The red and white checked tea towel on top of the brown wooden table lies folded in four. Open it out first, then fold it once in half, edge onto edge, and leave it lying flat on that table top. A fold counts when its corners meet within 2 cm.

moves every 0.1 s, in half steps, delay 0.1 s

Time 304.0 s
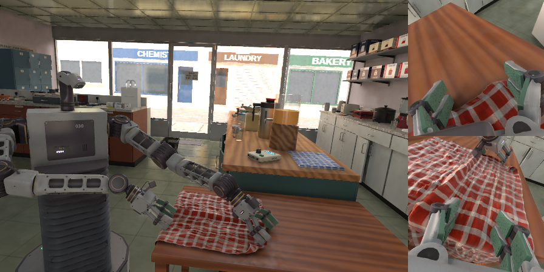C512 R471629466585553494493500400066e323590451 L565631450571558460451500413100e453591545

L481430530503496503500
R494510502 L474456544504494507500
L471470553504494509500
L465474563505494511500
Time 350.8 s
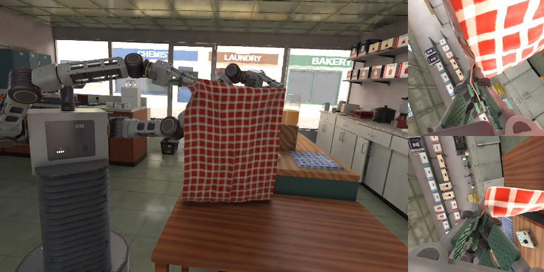C512 R486502492596522485488586550002e333511483 L578502515575522438493596526002e462557555

R505542457503508505500 L505540455501498498500
R502526475503506503500 L502526475
R498506492 L498506492
hold
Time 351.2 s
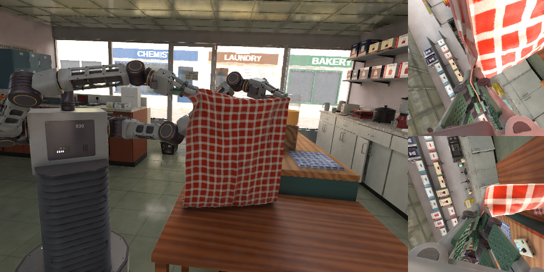C512 R488509485595526481488584552002e335514481 L580510507576522439494596527002e460563551

hold
hold
hold
R496498499 L496496499
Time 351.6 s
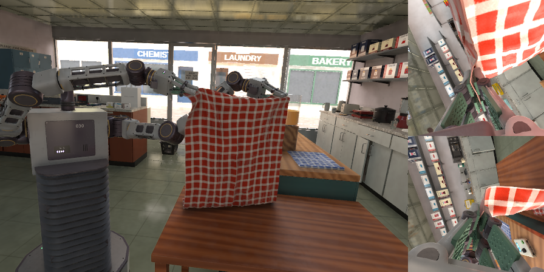C512 R488509485595526481488584552002e335514481 L580510507576522439494596527002e461563551

L496494499
R494496500
hold
hold
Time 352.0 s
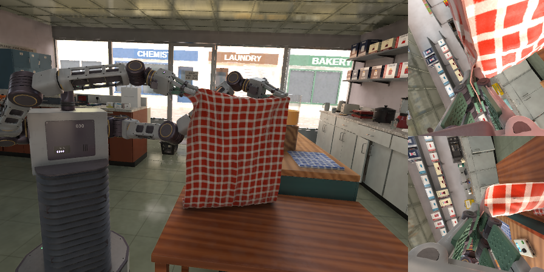C512 R488509485595526481488584552002e335514481 L580510507576522439494596527002e461562551

hold
hold
hold
hold
